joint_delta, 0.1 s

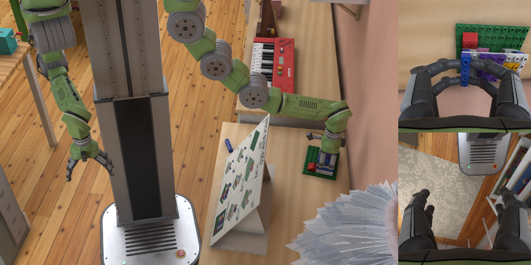R joints -16 -62 26 129 37 -113 -37, 158 -165 876, 1 -1 -100, 0 100 -1, 126, tips 18 -74 147, 18 74 147, -18 74 147, -18 -74 147. L joints 76 32 2 46 150 96 48, 191 700 781, 0 -1 -100, -89 45 0, 11, tips 19 14 130, 18 -12 130, -18 -13 130, -18 14 130. Torso joints 796. Base. Camera 1345 41 2109, -72 11 -68, 17 99 -2

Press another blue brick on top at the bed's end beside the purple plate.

R499500500500500500501500t500500500r500500500 L501501499498501497501489t500493497i499513493m499514491r499485491 B500500500
